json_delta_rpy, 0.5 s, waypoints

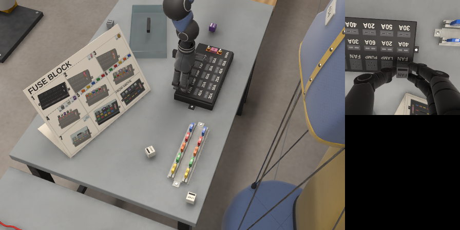R 515 -251 84, 2 0 -100, 27 96 1, 23, tips 0 -24 177, 15 22 178, -15 22 178. Base. Camera 462 738 1251, 6 -58 -81, -99 -10 0

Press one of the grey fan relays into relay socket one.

{"arm": {"position": {"x": -0.2, "y": -0.3, "z": -9.0}, "grip": 0.05, "thumb": {"thumb_x": 0.0, "thumb_y": 11.2, "thumb_z": -3.9}, "index": {"index_x": 0.0, "index_y": -9.7, "index_z": -2.9}, "middle": {"middle_x": 0.0, "middle_y": -9.8, "middle_z": -3.0}}}
